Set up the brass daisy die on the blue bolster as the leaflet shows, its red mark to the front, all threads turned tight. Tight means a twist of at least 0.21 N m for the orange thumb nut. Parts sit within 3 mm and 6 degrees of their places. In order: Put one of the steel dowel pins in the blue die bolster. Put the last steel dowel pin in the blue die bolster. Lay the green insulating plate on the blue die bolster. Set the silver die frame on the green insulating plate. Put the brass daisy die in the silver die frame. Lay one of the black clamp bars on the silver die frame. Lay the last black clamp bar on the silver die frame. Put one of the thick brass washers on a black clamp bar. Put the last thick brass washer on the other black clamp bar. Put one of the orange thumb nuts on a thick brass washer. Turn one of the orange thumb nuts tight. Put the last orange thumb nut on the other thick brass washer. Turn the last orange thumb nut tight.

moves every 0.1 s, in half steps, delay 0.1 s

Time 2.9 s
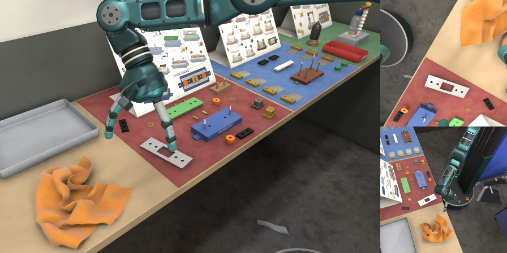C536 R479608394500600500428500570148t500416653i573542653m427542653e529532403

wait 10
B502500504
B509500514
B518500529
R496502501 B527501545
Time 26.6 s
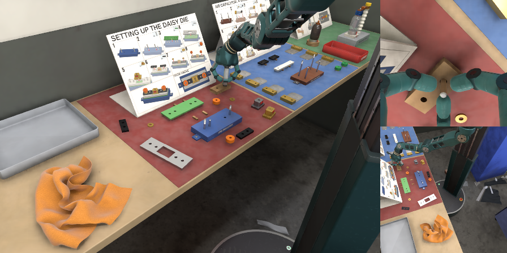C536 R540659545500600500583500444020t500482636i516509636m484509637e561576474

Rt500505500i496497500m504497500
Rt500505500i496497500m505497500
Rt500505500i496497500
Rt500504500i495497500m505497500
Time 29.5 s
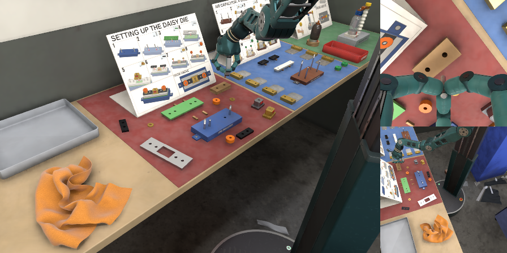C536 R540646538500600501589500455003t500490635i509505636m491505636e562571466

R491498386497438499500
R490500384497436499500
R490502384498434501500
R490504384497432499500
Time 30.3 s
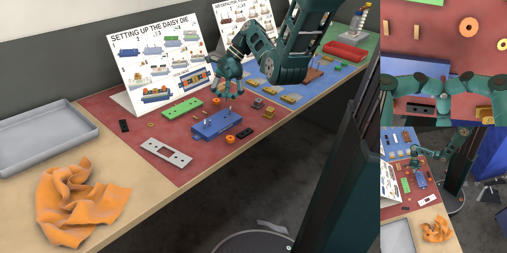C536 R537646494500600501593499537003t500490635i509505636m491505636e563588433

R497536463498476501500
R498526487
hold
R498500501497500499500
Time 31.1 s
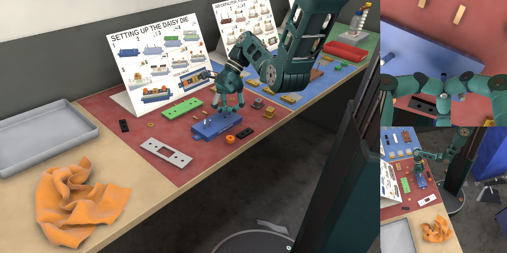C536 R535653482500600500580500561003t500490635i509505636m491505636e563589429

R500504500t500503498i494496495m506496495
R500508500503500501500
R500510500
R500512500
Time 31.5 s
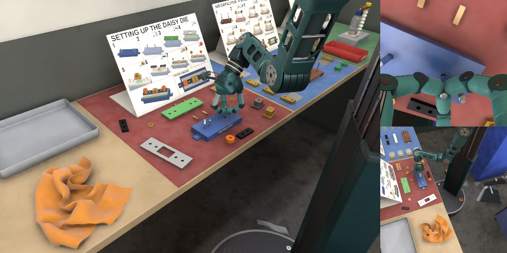C536 R535654482500600500580500561003t500490635i509505636m491505636e563589429

R500510500i494496495
R500512500i494496495m505496496
R500514500
R500514500i495496496m506495496
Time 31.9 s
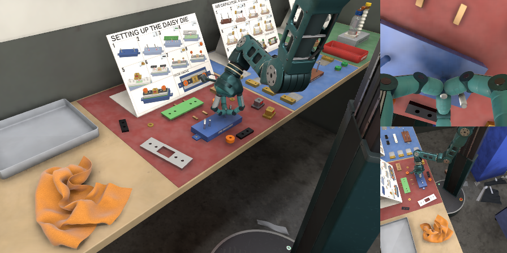C536 R536657482500600501580500561003t500490635i509505635m491505636e563589428

R500510500i495496496m506495496
R500508500i495496496m506495496
Ri495496496m506495496
Ri495496496m505495496
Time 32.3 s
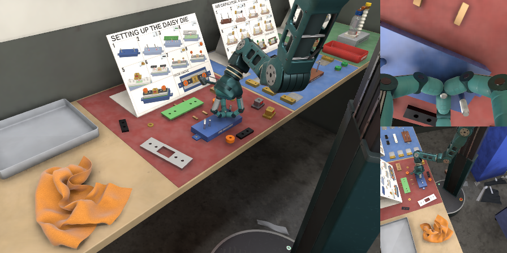C536 R535658482500600501580500561003t500490635i509505635m491505636e563589429

Ri495496496m505495496
Rt500503499i496497497m504496497
Rt500501500i499499499m502499499
Rt500499500i501500500m499500500
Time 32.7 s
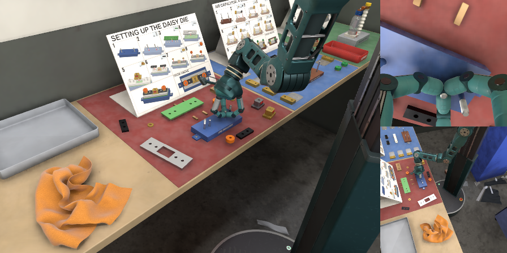C536 R535658482500600501580500561003t500490636i509505635m491505636e563589429

hold
Rt500498500i501501500m498501500
Rt500497500i502501500m498501500
Rt500494500i505503500m495503500
hold
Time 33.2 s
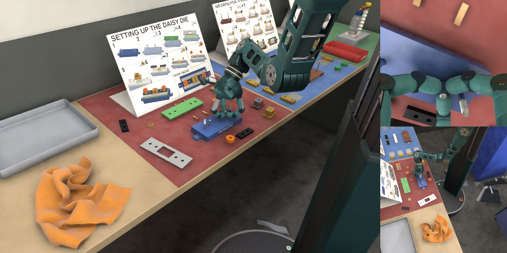C536 R535658482500600501580500561008t500487636i511506636m489506636e563589429

hold
hold
R500496500
R497482499
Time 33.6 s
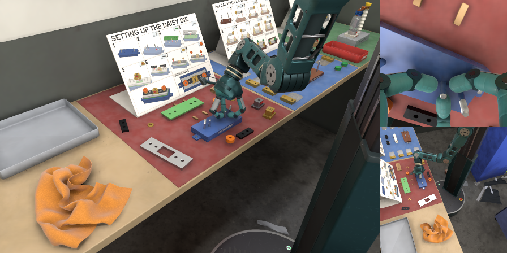C536 R535658482500600501580500561018t500483636i515509636m485509636e563589429

R491466501t500497500i503502500m497502500
R464460514500506500500t500491500i508504500m492504500
R433464525500514500500t500487501i512507500m488507500
R408476535498522501500t500486505i514508507m486508507
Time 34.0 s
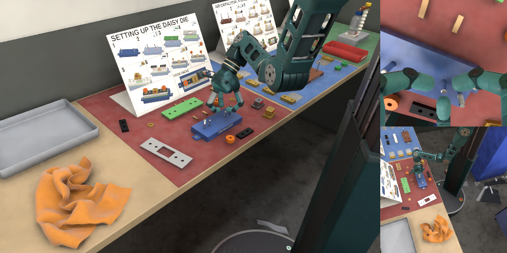C536 R531652484500600501581499558029t500476636i520511636m480511636e563589429

R397488540498526501500t500485513i515509515m488507512
R393496542500528500500t500483515i512507513m488507513
R392500540501530502500t500483510i515508509m485509509
R397504537501532502500
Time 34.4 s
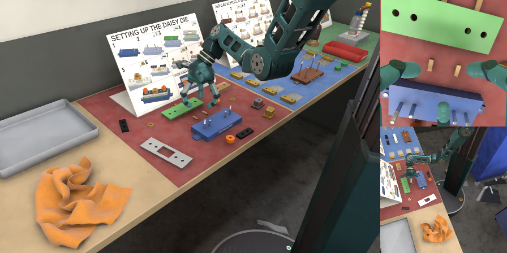C536 R510650492501600500590499543070t500455651i538522650m463521649e555585439

R408508535501530502500
R431514527501522502500
R456520517501514502500t500499499
R479516509501508502500
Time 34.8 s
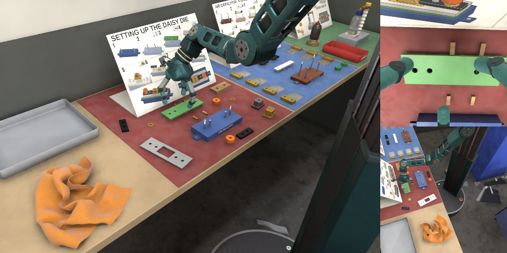C536 R493652498501600500597499525089t500447653i546527653m454526652e545579447

hold
hold
hold
R502512499
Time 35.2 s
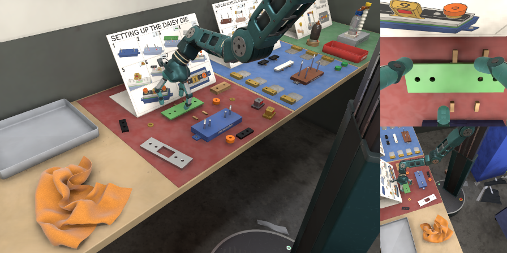C536 R491653499500600500597500523089t500447652i546527653m454526652e543578449

R500524500
R501532502
R501530502
R502526499
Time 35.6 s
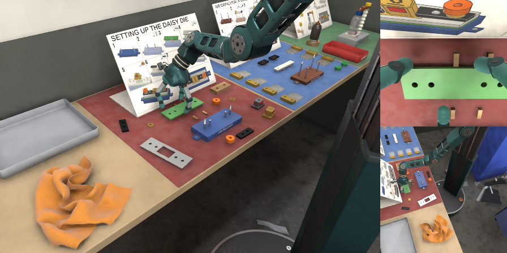C536 R491657499500600500597500523089t500447652i546527653m454526652e542577450

R500518500
R500510500
R500504500
hold
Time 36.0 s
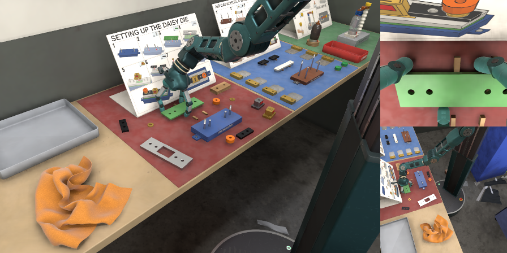C536 R492661499500600500597500523089t500447652i546527653m454526652e541575452

Rt500503500i498499499m503498500
Rt500509500i493496499m507496500
Rt500512495i490494495m510494495
Rt500511492i490494492m510494493
Rt500501501i498499501m502499501
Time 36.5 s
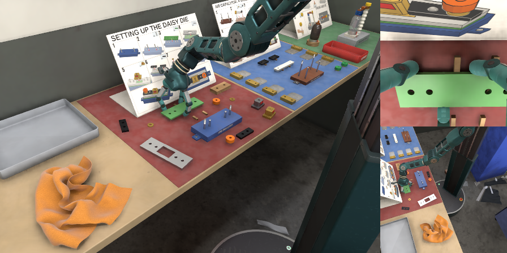C536 R492662498500600500597500523074t500456649i539522650m459523650e541575452

Rt500504503i494496503m509495502
Rt500509502i488493501m516491500
Rt500511499i486492498m517490497
Rm517490497
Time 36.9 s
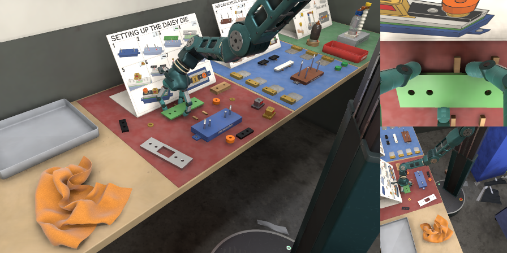C536 R492661499500600500597500523069t500459651i535520651m459524652e541575452

hold
Rm518490497
R502498499
R503486498
R507472493500498500500m519489496
R524464482i490495498
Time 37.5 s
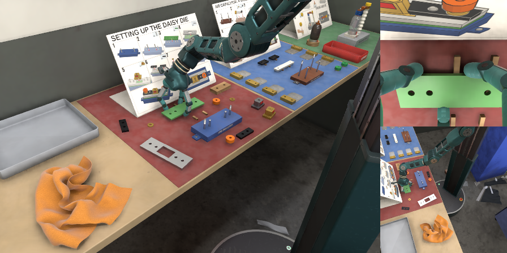C536 R492661498500600500597500523067t500461651i533519651m458524652e541576451

R543460467m518490497
R561460450m518490496
R569460442i490494497
R576462440
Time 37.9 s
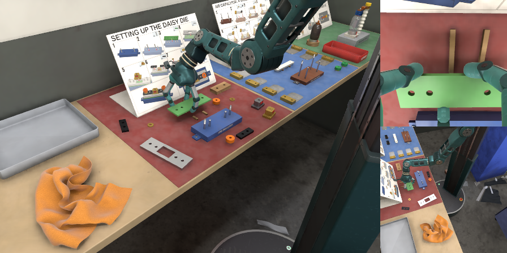C536 R499653492500600500597500524067t500461651i533519651m458524652e550584440

R576466440
R572472442
R566480447
R550492460
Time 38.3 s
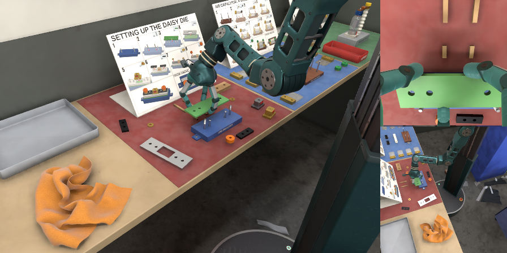C536 R515646480500600501597500524067t500461651i533519651m458524652e561590425

R533504473
R514506488
R503502498500500500500
hold
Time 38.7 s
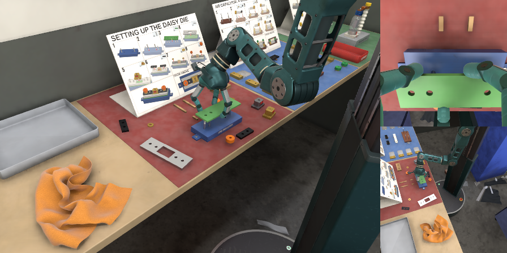C536 R522645474500600500597500524067t500461651i533519651m458524652e565591417

hold
R500500500
R500504500498500497500
R498508501498502494500
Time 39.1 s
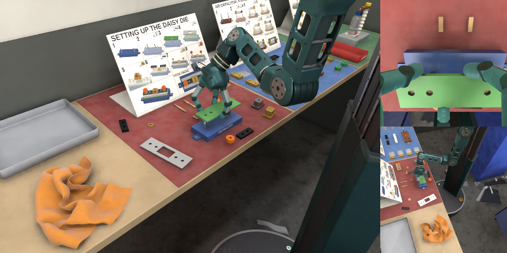C536 R522645474500600500597500524067t500461651i533519651m458524652e565591417

R497508502
R498508501499500498500
R500508500
R502508499
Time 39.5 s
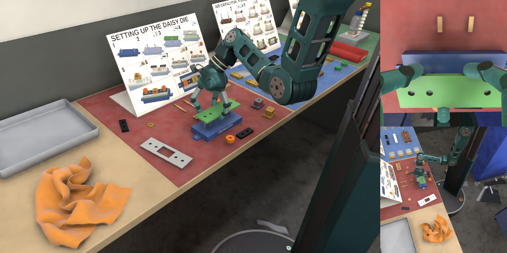C536 R522647474502600499597498523067t500461651i533519651m458524652e564591418

R502510499
R502512499
R500512500
R500510500
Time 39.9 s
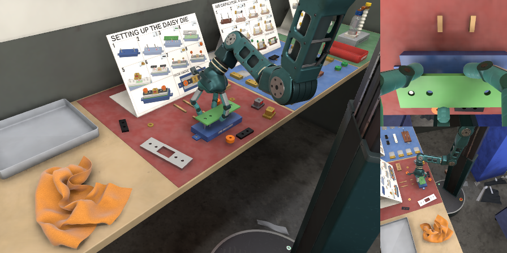C536 R522649474502600499597498524067t500461651i533519651m458524652e564591418

R500510500
R500512500
R500512500
R500510500
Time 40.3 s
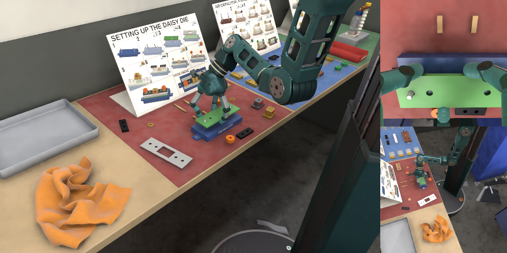C536 R522651474502600499597498524067t500461651i533519651m458524652e564591418

R500510500
R500512500
R500512500
R500510500
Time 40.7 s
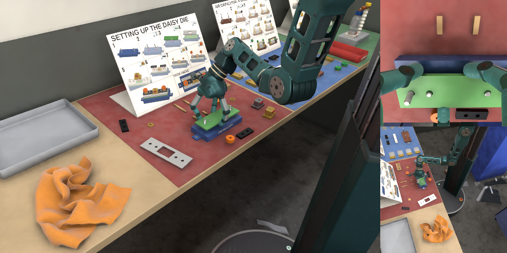C536 R522654474502600499597498524067t500461651i533519651m458524652e564590419

R500510500
R500510500
R500508500
hold
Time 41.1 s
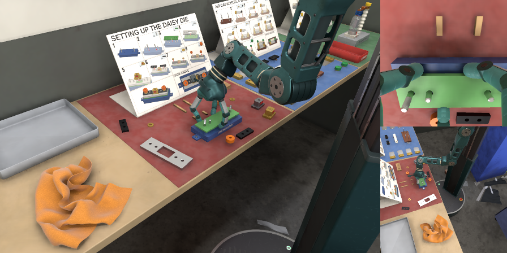C536 R522656474502600499597498524067t500461651i533519651m458524652e564590419

hold
R500500500
hold
hold
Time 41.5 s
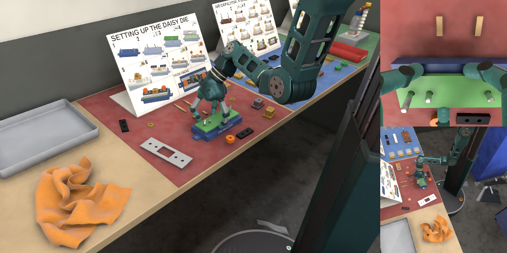C536 R522656474502600499597498524067t500461651i533519651m458524652e564590419

hold
Ri491495498
Rt500501500i496497499m513492498
Rt500494501i504502501m505497500
Rt500489501i510506501m499501500
Rt500488501i511506501m498501500
Rt500490501i511506501m498501500
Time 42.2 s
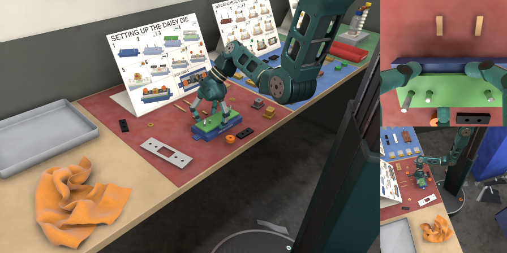C536 R522656474502600499597498524073t500456652i536521652m457525653e564590419

R498502501t500494501i508505501
hold
R500500500t500498500i504502500
R498490497500498500500t500502500i497499500m504498500
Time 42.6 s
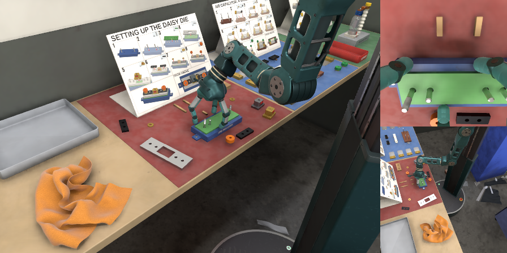C536 R522656474502600499597498524088t500446653i545526653m456526653e564590419

R492480491500496500500t500505499i493496499m506496499
R474478472498484501500t500504500i495497500m504498500
R453482452498472501500t500500499i501500500m498501500
R440488439498464501500t500497500i504503500m494504500
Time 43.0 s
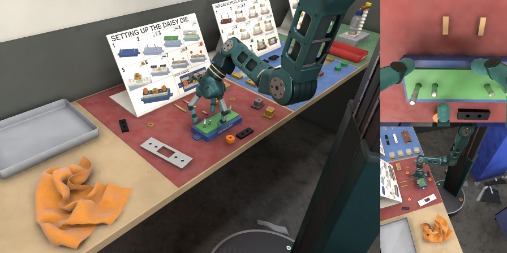C536 R520653472502600499596498528079t500450652i542524652m460523652e564591418

R439494437501462502500
R439496437499462503500
R439496437498462501500t500499500
R436496437498464501500
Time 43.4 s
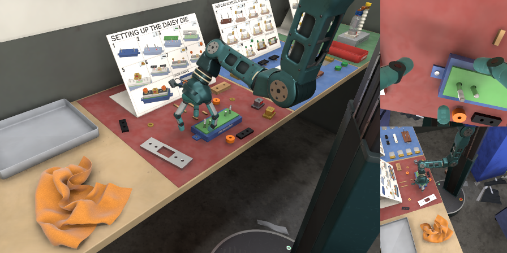C536 R509651461502600500587498549088t500447652i545526652m455526652e563591417

R436500437499464503500
R437504434499464503500
R440506439499466503500
R453512452498474501500
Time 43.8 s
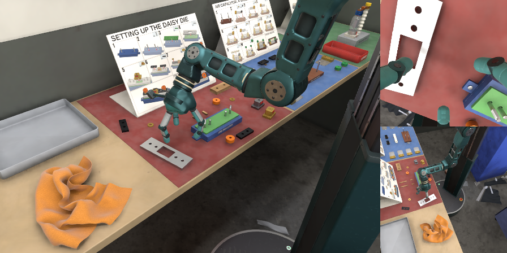C536 R496651448501600500571499570089t500447652i546526652m454526652e558590418

R468516471498484501500
R486514486498492501500
hold
hold
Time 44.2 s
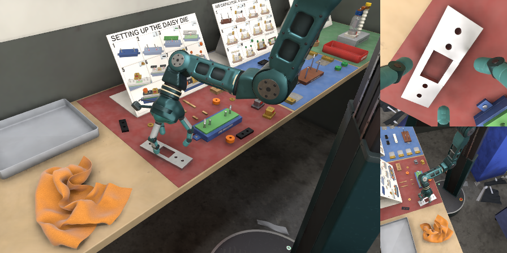C536 R487654439501600500559499581089t500447652i546526652m454526652e554589419

hold
R500510500
R500524500
R500532500498500501500
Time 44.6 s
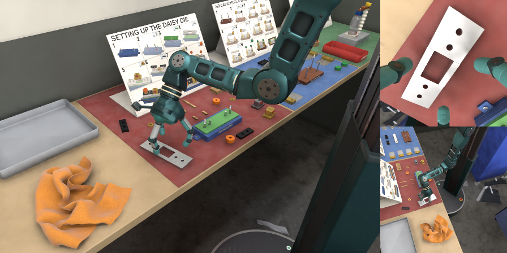C536 R487655439500600500558500581089t500447652i546526652m454526652e554589419

R500532500
R500528500
R500520500
R500510500
